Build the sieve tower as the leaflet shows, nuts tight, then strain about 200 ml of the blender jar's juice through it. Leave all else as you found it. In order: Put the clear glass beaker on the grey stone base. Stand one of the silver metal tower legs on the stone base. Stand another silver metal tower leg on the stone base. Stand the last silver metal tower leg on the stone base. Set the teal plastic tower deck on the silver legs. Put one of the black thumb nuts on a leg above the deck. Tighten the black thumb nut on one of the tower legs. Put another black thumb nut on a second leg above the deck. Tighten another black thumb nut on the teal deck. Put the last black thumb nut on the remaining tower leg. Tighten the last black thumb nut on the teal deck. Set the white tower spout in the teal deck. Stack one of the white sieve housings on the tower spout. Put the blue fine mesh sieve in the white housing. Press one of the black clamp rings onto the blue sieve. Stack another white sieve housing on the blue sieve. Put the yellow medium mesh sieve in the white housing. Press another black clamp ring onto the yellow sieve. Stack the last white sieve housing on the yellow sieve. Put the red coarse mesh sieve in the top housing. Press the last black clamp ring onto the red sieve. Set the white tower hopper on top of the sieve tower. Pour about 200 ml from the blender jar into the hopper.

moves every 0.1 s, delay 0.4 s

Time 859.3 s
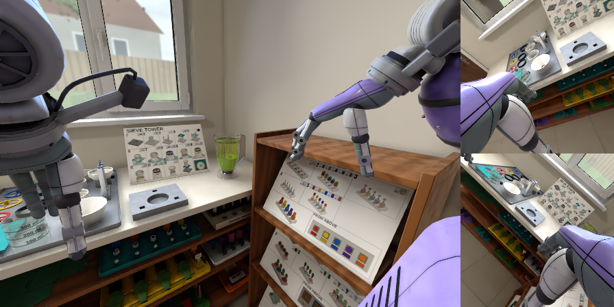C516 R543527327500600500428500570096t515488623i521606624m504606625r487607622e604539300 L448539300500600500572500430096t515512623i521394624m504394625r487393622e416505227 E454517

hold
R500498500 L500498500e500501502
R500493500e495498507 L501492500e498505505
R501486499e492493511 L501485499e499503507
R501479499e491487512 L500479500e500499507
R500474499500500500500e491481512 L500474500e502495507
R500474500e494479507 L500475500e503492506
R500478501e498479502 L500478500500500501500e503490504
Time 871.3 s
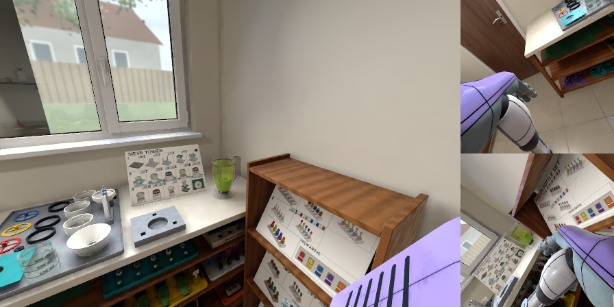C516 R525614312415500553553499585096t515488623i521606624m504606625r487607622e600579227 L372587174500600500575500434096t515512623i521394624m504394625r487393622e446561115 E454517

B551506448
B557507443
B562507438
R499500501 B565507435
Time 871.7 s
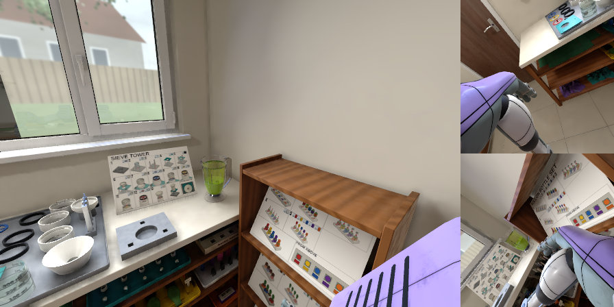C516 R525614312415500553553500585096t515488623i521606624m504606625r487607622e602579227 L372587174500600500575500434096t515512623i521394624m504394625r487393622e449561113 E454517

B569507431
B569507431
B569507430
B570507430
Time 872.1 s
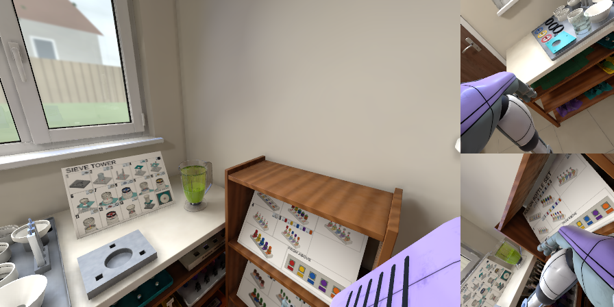C516 R525614312415500553553500585096t515488623i521606624m504606625r487607622e603579227 L372587174500600500575500434096t515512623i521394624m504394625r487393622e452560112 E454517

B567507433
B565507435
B559507441
B554507446
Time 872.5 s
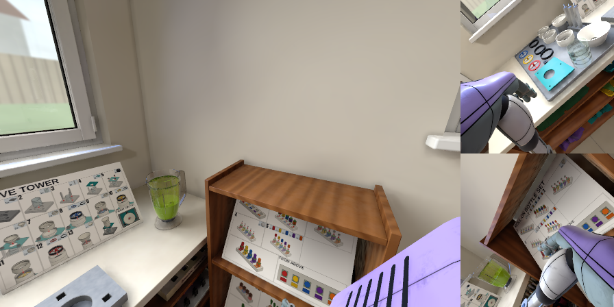C516 R525614312415500553553500585096t515488623i521606624m504606625r487607622e601578227 L372587174500600500575500434096t515512623i521394624m504394625r487393622e446560116 E454517

B547506452
B539505460
B532504467
B524503475
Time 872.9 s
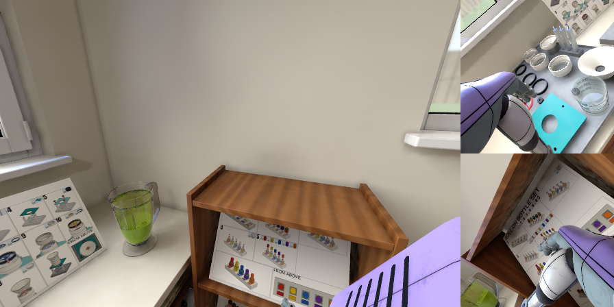C516 R525614312415500553553500585096t515488623i521606624m504606625r487607622e603578227 L372587174500600500575500434096t515512623i521394624m504394625r487393622e451560112 E454517

B515502484
B507501493
hold
hold
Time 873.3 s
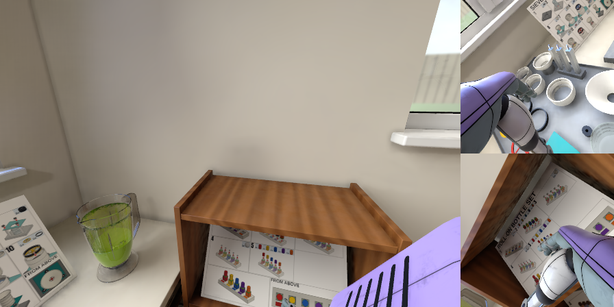C517 R525614312415500553553500585096t515488623i521606624m504606625r487607622e602578226 L372587174500600500575500434096t515512623i521394624m504394625r487393622e449560114 E454517

hold
hold
E501500
E512504
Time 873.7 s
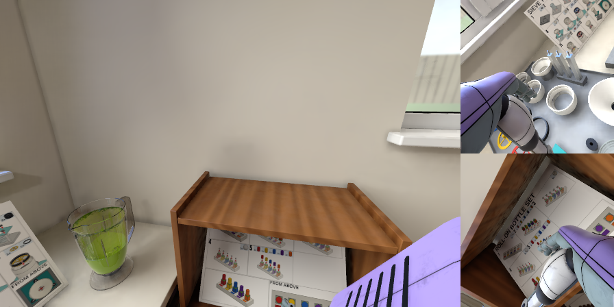C516 R525614312415500553553500585096t515488623i521606624m504606625r487607622e600579227 L372587174500600500575500434096t515512623i521394624m504394625r487393622e446560116 E454517

E533510
E562520
E593529
E620538
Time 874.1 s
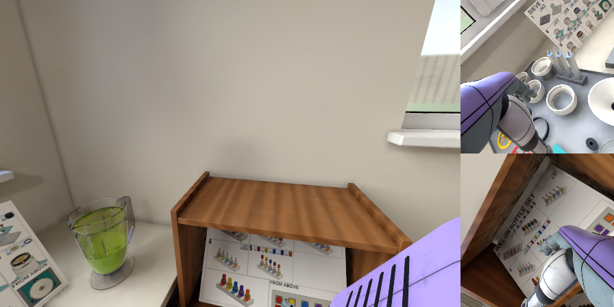C517 R525614312415500553553500585096t515488623i521606624m504606625r487607622e600579226 L372587174500600500575500434096t515512623i521394624m504394625r487393622e446560116 E454517

E642544
E657549
E665551
E664551
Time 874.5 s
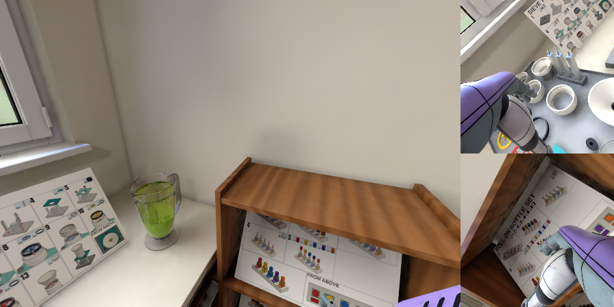C522 R548612302433500575575500567096t515488623i521606624m504606625r487607622e596576199 L362585212500600500554500416096t515512623i521394624m504394625r487393622e418558135 E470522

E654548
E638543
E615536
E586527
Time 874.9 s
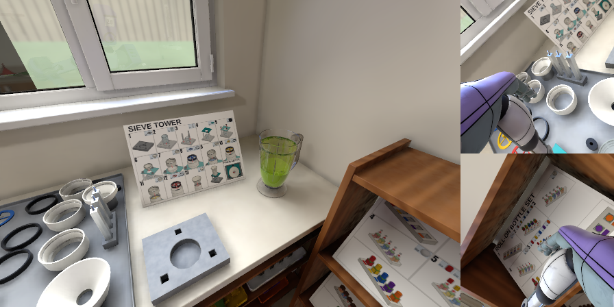C534 R584607257494500600600500506096t515488623i521606624m504606625r487607622e558572146 L383580301500600500490500400096t515512623i521394624m504394625r487393622e378554207 E509534

E553516
hold
hold
hold
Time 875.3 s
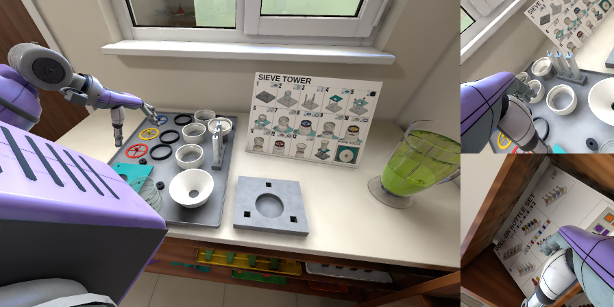C545 R585602204554500584584500446096t515488623i521606624m504606625r487607622e499567129 L448576358500600500434500425096t515512623i521394624m504394625r487393622e390549284 E545545

hold
hold
hold
hold
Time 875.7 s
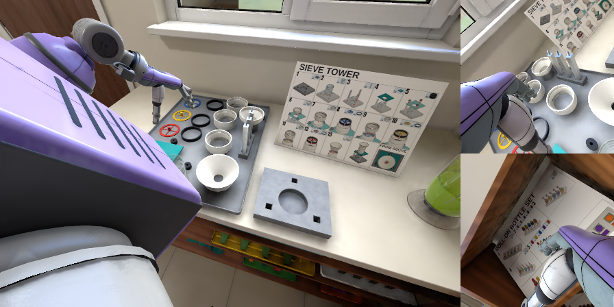C546 R583602196561500579579500439096t515488623i521606624m504606625r487607622e490567130 L460575362500600500427500431096t515512623i521394624m504394625r487393622e395549294 E550546

Le503509501
Le507518503
Le510524504
Le512525505
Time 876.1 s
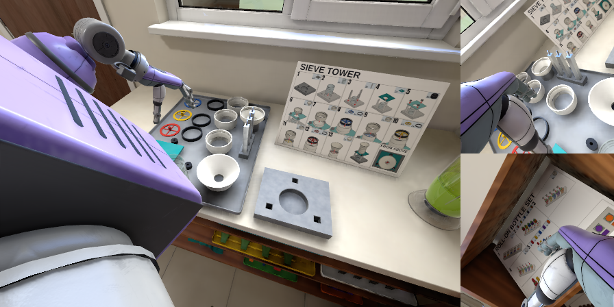C546 R583602196561500579579500439096t515488623i521606624m504606625r487607622e490567130 L460575362500600500427500432096t515512623i521394624m504394625r487393622e395549294 E550546

Le513525505
Le514523506
Le516523506
Le517523506
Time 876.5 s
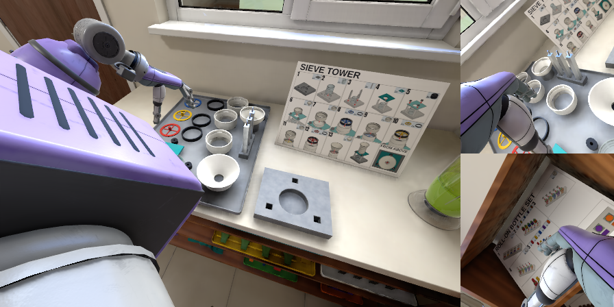C546 R583602196561500579579500439096t515488623i521606624m504606625r487607622e490567130 L460575362500600500427500432096t515512623i521394624m504394625r487393622e398555295 E550546

Le519523507
Le520521507
Le515514506
hold
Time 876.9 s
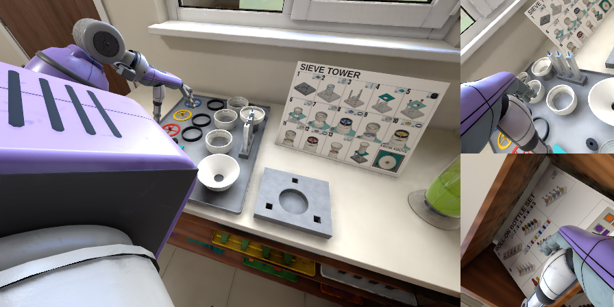C546 R583602196561500579579500439096t515488623i521606624m504606625r487607622e490567130 L460575362500600500427500432096t515512623i521394624m504394625r487393622e404566298 E550546

hold
hold
hold
L500503494500504500500
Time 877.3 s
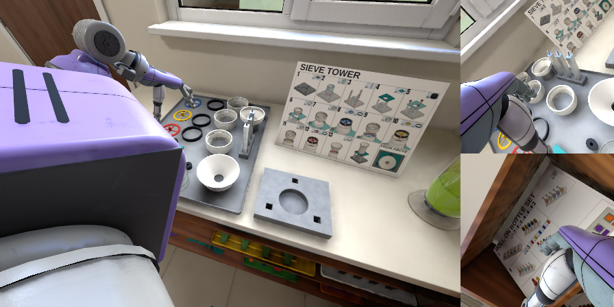C546 R583602196561500579579500439096t515488623i521606624m504606625r487607622e490567130 L460575362500600500427500432096t515512623i521394624m504394625r487393622e411574300 E550546

L499507488500509500500
L497511481500514500500
L497514476500517500500
L497515473500519500500e491504478
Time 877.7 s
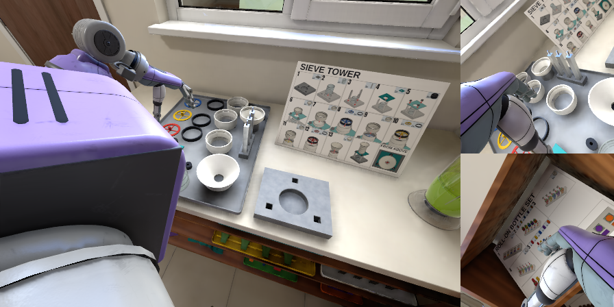C546 R583602196561500579579500439096t515488623i521606624m504606625r487607622e490567130 L460575362500600500427500432096t515512623i521394624m504394625r487393622e411574300 E550546

L497515473500520500500e489500479
L497515473499520500500e492502481
L497515473499520500500e491500480
L497515473500519500500e488495480
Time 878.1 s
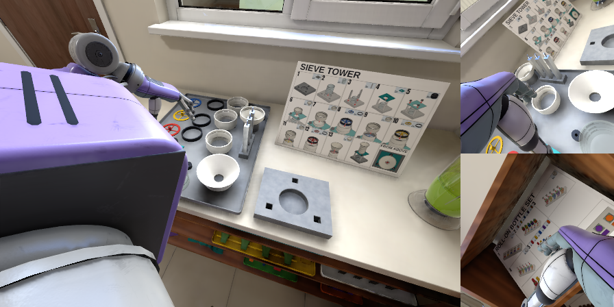C546 R583602196561500579579500439096t515488623i521606624m504606625r487607622e490567130 L459580353500600500414500449096t515512623i521394624m504394625r487393622e411578295 E550546

L497516474500518500500
L498516481499514500500
L500515489499509500500
L500510495
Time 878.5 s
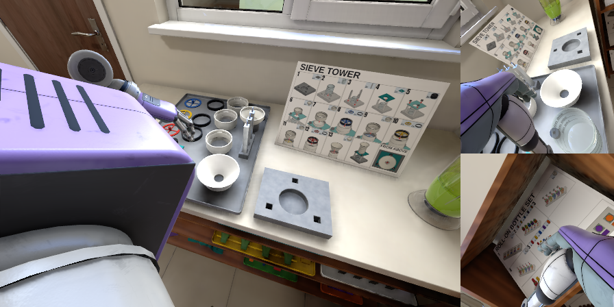C546 R583602196561500579579500439096t515488623i521606624m504606625r487607622e490567130 L458588340500600501402500481096t515512623i521394624m504394625r487393622e405577283 E550546

hold
L500500500500500500500
hold
hold
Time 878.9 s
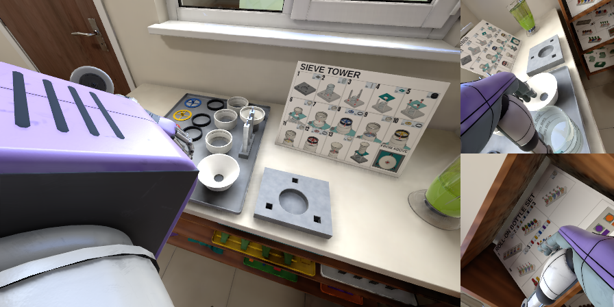C546 R583602196561500579579500439096t515488623i521606624m504606625r487607622e490567130 L457593334500600500400500495096t515512623i521394624m504394625r487393622e405578279 E550546

Lr500502500
Li501500500m501500500r500520501
Li502500500r501552487
Li502500500m502500500r502562457
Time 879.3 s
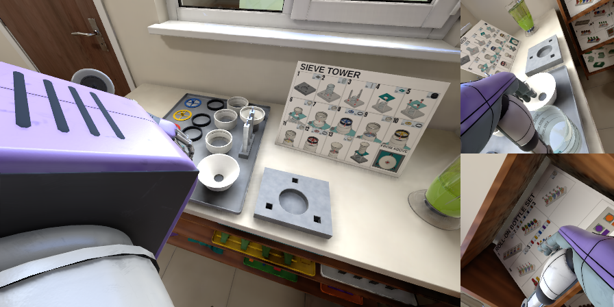C546 R583602196561500579579500439096t515488623i521606624m504606625r487607622e490567130 L457593334500600500400500495096t515512623i521394624m504394625r487393622e405579279 E550546

Lr502541447
hold
Lr501502487
Lr500500495
